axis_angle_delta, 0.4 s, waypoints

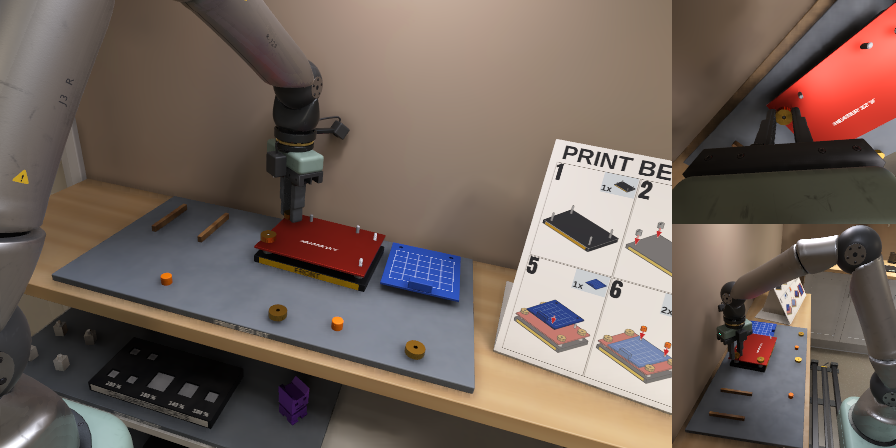R 524 -129 911, 0 0 -100, -63 -78 0, 22. Camera -142 -354 1261, 87 18 -46, 25 -96 9

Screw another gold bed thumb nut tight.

rotation: -0.01 0.04 -1.00 0.4; gripper: 0.0
